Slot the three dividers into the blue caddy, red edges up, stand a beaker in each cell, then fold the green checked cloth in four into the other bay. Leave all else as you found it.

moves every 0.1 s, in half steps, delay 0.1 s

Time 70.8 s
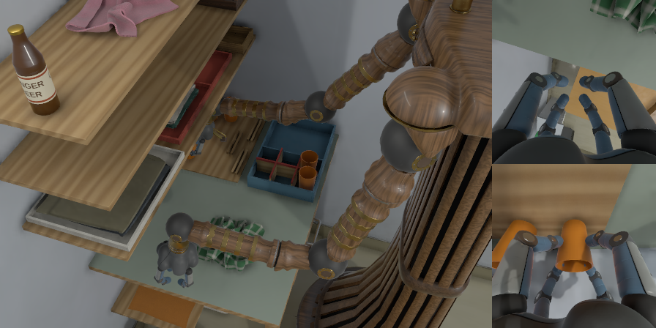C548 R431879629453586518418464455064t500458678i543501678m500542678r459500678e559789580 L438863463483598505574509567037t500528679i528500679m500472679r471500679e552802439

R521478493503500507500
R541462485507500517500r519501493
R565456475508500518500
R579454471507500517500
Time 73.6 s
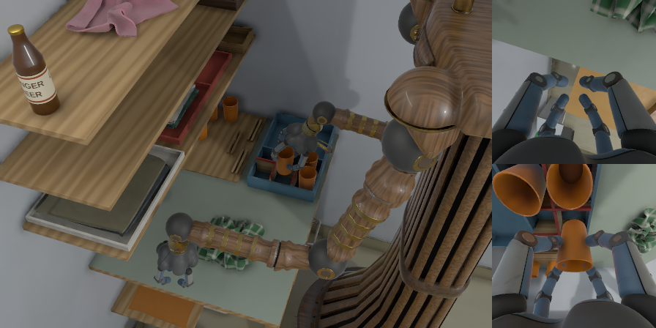C548 R530857587457589514418468453064t500458678i542500678m500542678r459500678e660798546 L438863463483598505574509567037t500528679i528500679m500472679r471500679e551802439

R499564498498500490500
R497558499496500486500
R496550500496500484500
R497540499495500487500
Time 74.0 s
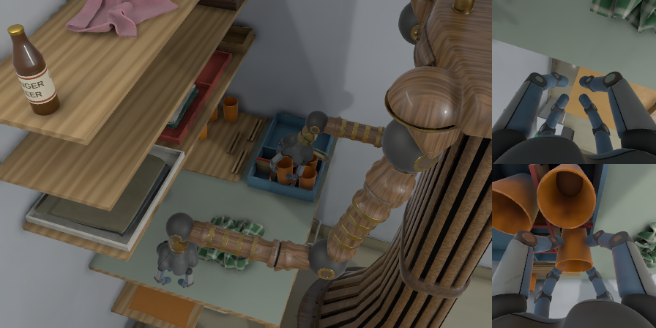C548 R530872586465593512415474454064t500458678i542500678m500542678r459500678e655800548 L438863463483598505574509567037t500528679i528500679m500472679r471500679e551802439

R502522499497500493500
R502504499
hold
hold
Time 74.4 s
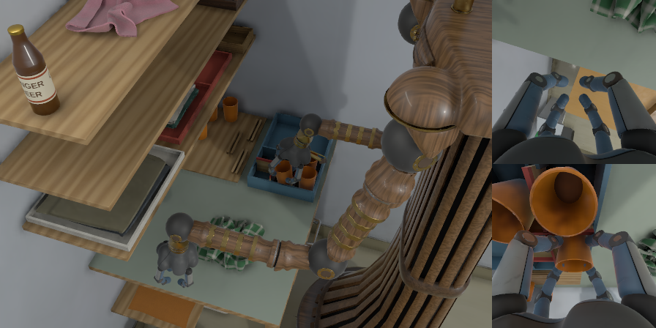C548 R530876586470595510414478454064t500458678i542500678m500542678r459500678e651802549 L438863463483598505574509567037t500528679i528500679m500472679r471500679e552802439

R503494501t500511496i483497494m500485495r514501495
R501486502t500504499i494499498m500495499r505500499
R503462501t500499500i501500500m500501500r499500500
R501438502t500499500i501500500r499500500
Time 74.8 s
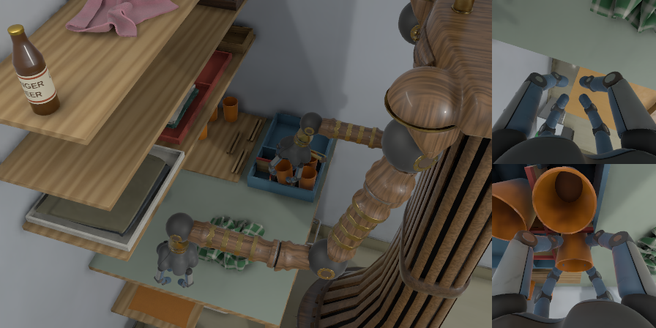C548 R530874586470595510414478454066t500457679i543500679m501543678r458500678e651802549 L438863463483598505574509567037t500528679i528500679m500472679r471500679e551802439

R494426507t500499500i501500500m500502500r498500500
R481428517502502504500t500498500i502500500m500502500r498500500
R454458541503504507500t500494500i506500500m500506500r494500500
R431492563505506511500t500489500i511500500m499511500r489500500
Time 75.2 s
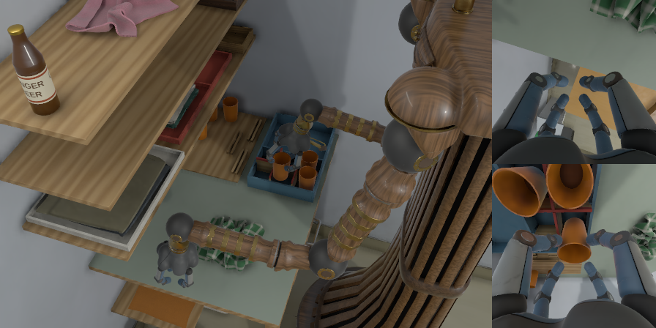C548 R528860588469594511414477454070t500456679i545500679m501545678r456500678e649802550 L438863463483598506574509567037t500528679i528500679m500472679r471500679e551802439

R421508572506508515500t500489500i511500500m499511500r488500500
R423510571507508517500
R424508568509508516500
R424508568509508516500r498500501
